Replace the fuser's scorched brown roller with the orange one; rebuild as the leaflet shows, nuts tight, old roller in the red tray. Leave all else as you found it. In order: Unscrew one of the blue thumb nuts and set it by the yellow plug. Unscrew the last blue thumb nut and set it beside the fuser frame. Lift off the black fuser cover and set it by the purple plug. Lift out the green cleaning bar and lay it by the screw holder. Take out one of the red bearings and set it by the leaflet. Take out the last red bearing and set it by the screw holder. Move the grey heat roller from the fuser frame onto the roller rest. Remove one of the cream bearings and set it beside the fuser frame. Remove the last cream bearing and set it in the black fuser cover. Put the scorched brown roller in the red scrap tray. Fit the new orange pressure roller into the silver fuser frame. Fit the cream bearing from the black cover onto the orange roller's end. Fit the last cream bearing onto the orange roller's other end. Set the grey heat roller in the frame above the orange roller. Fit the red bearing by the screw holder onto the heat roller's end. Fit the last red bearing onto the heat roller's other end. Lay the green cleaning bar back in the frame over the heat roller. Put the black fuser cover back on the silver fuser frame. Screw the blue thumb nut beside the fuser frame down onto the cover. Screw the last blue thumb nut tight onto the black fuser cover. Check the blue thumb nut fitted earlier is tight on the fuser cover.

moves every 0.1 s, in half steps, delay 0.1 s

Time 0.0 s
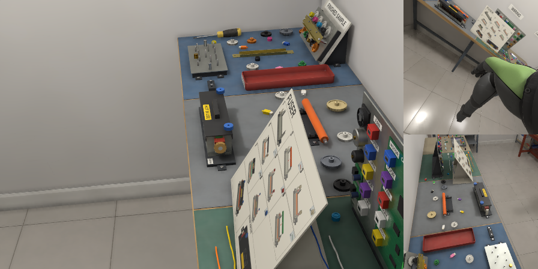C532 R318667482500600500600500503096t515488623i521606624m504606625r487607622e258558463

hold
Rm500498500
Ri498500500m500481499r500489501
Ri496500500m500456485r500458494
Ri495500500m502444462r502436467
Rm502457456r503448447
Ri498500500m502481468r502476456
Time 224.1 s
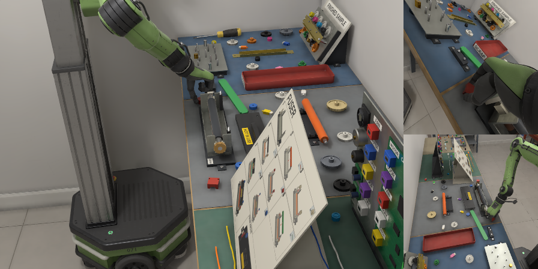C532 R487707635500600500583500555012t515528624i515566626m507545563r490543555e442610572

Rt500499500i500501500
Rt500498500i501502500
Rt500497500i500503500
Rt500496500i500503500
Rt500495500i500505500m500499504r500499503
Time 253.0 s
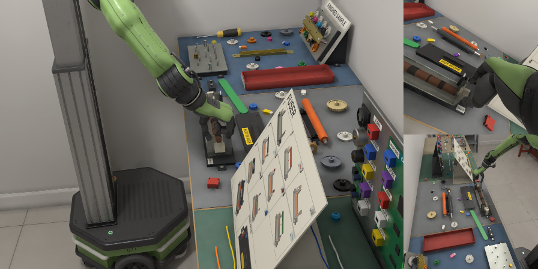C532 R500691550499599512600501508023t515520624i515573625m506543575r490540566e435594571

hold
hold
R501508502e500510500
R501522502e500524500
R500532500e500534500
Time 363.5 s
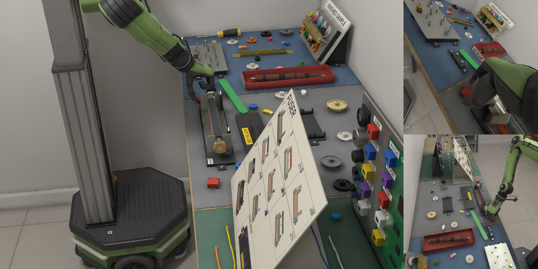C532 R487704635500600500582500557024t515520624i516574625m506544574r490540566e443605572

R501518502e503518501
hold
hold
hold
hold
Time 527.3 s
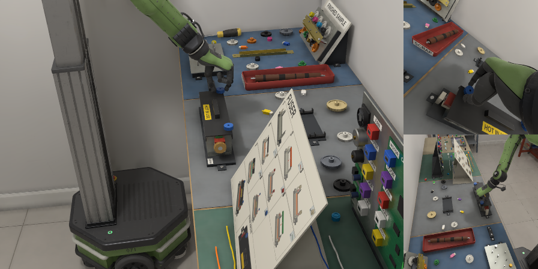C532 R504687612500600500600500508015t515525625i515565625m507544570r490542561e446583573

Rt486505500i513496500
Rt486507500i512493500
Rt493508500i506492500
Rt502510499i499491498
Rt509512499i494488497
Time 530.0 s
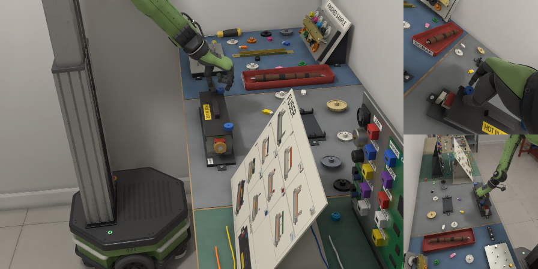C532 R504687612500600500600500508017t515524625i516568625m507544572r490541563e446583573

Rt500506500
Rt500506500i500496500
Rt500500499i501493500
Ri501493499
Rt500505499i500497499
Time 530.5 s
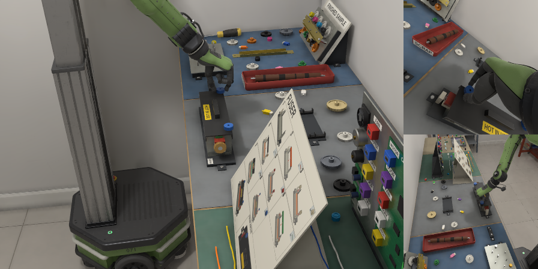C532 R503687612500600500600500508012t515527625i515564626m507543574r490540566e446583573

Rt501512498i501493497m500500499r500500498
Rt501518496i501489496m500500497r500500497
Rt501519495i502487496
Rm500500497r500500497
Rt501516496m500500497r500500497
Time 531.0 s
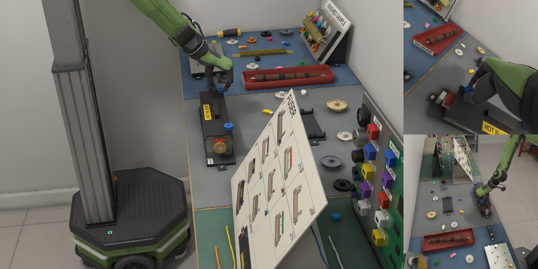C532 R503687612500600500600500508009t515529625i515563625m507544571r490540563e446583573

Rm500500497
Rm500500497r500500497
hold
Rm500500497r500501497
hold
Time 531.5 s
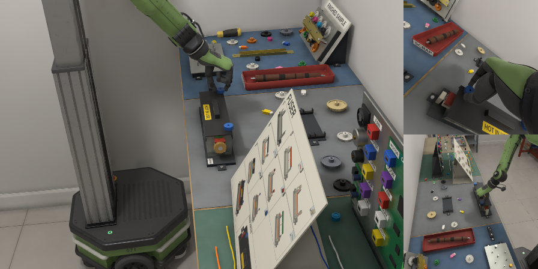C532 R504687612500600500600500508010t515529625i515563625m507544567r490540559e446583573

hold
Rm500501497r500501498
hold
hold
Rr500502499
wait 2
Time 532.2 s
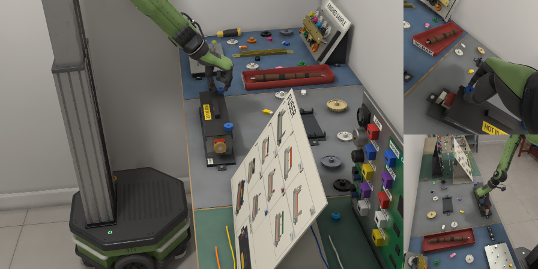C532 R504687612500600500600500508010t515529625i515563625m507545563r490544555e446583573

Rt501508498i501493498m500500501r500499501
Rt500496500i500504500m500500502r500498502
Rt498495500i501505500m500500503r500498503
Rt493497500i506503500m500500503r500499503
Rt488502500i512498500
Rt486507500i514494500m500500502r500500502
Rt490508500i509492500
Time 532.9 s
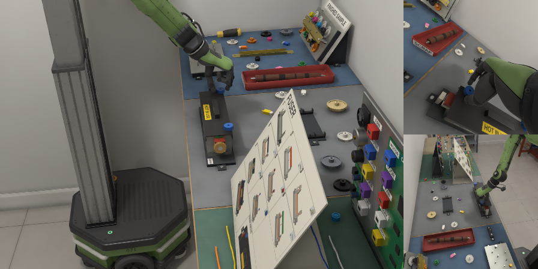C532 R504687612500600500600500508016t509525625i521566625m507545566r490541559e447583573

Rt499510500i502491499m500500502
Rt508513499i495487497r500500501
Rt512516498i492485495
Rt514511499i494490497
Ri494491496r500500501
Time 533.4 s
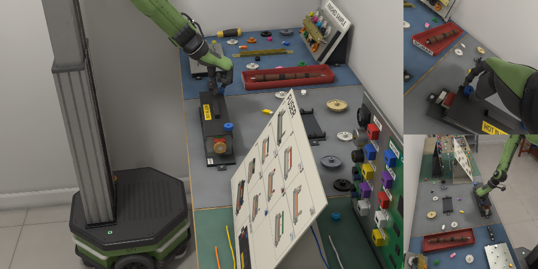C532 R504687612500600500600500508002t502533625i528555625m507545568r490541561e446583573

Rt514511498m500500501
Rt514512497i494490495
Rt514514496i494490495
Rt514515495i494489495
Rt513517495i495488495
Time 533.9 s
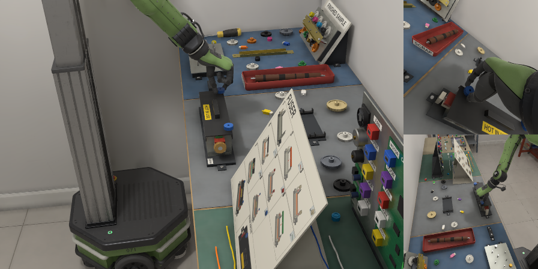C532 R504687612500600500600500508008t507529626i523559625m507545569r490541562e446583573

hold
Rt508518494
Rt503500499i499502500
Rt501497499i499505500
Rt500497500i499505500
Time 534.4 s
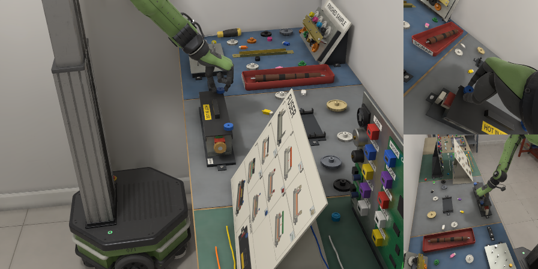C532 R504687612500600500600500508011t516527625i516562625m507545569r490541562e446583573

Rt496498500i503503500
Rt489501500i509500500
Rt485505500i514495500
Rt486508500i513493500
Rt495509500i506492499
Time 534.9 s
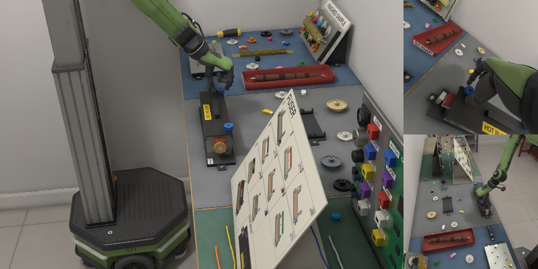C532 R504687612500600500600500508014t506526625i524565626m507545569r490541562e446583573

Rt504512499i497488497
Rt511515498i492485496
Rt514511499i493489497
Rt514510499
Rt514511498i495491496
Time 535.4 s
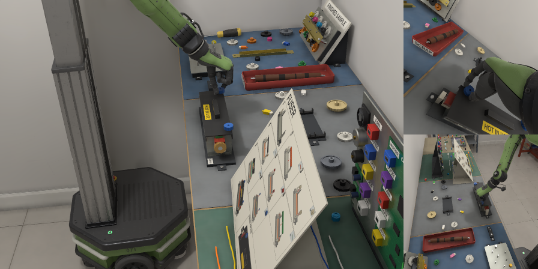C532 R503687612500600500600500508002t502533625i527556625m507545569r490541562e446583573

Rt513513497i495490495
Rt513514496i494490495
Rt514515496
Rt513516495i495488495
Rt512517495
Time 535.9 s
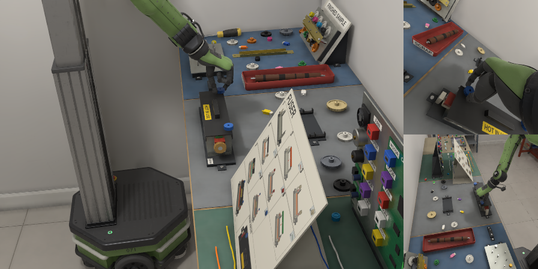C532 R504687612500600500600500508009t508528625i521560626m507545569r490541562e446583573

Ri498486495
Rt503501499i497502500
Rt502499499i498504500
Rt501497499i499506500
Rt499498500i501504500
